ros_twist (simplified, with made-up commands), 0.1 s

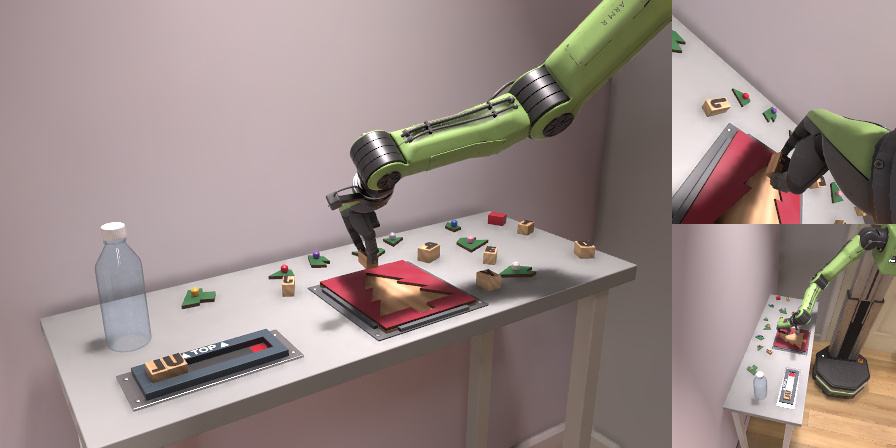R 342 -566 69, -24 1 -97, -22 -98 4, 18, tips 15 23 124, 15 67 125, 7 45 63, -10 42 56. Base. Camera 988 278 491, -54 -78 -33, -82 58 -3

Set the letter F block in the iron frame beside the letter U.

twist: {linear: {x: 0.000, y: 0.000, z: 0.000}, angular: {x: 0.00, y: 0.00, z: 0.00}}
gripper: {position: 0.003}
thumb: {thumb_x: 0.000, thumb_y: 0.000, thumb_z: 0.000}
index: {index_x: 0.000, index_y: 0.000, index_z: 0.000}
middle: {middle_x: 0.000, middle_y: 0.000, middle_z: 0.000}
ring: {ring_x: 0.000, ring_y: 0.000, ring_z: 0.000}
cmd_vel: {linear: {x: 0.267, y: 0.002}, angular: {z: 0.14}}
